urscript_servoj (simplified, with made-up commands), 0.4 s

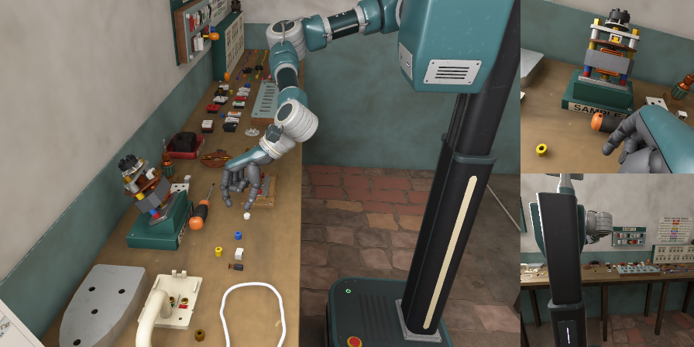R joints 76 -6 -108 90 -148 76 -47, 472 251 873, 8 37 -93, 97 -23 -1, 14, tips 15 26 124, 15 67 125, 6 43 74, -10 41 66, -21 39 59. Torso joints 735. Base. Camera 352 962 1375, 8 -86 -51, -100 -10 0
servoj([1.3217, -0.0965, -1.8927, 1.5750, -2.5880, 1.3227, -0.8198])
rq_move(217)
set_thumb([0.015, 0.026, 0.124])
set_index([0.015, 0.067, 0.125])
set_middle([0.006, 0.043, 0.074])
set_ring([-0.010, 0.041, 0.066])
set_little([-0.021, 0.039, 0.059])
set_torso([0.735])
set_base([0.000, 0.000, 0.0000])

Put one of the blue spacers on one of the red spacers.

servoj([1.1912, -0.1205, -1.8319, 1.5024, -2.7013, 1.3286, -0.9074])
rq_move(215)
set_thumb([0.015, 0.027, 0.124])
set_ring([-0.010, 0.040, 0.066])
set_base([0.000, 0.000, -0.0001])
